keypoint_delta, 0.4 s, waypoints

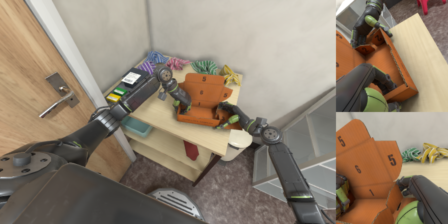R 241 502 388, -83 49 27, 20 -20 96, 96, tips 16 -20 118, 20 112 121, 4 110 123, -12 106 122, -28 106 101. L 64 515 416, -8 100 -1, -98 -8 17, 4, tips 16 -32 124, 23 -51 123, 6 -52 121, -10 -43 54, -22 -42 51. Base. Camera 1335, 0 78 63, 100 0 0

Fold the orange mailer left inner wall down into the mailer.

R498502502500501498499501498t499501500i501492503m500500500r500500500l500500500 L508513500491498496482499497t501481494i499502499m500501500r500500502l501501500 B500500500
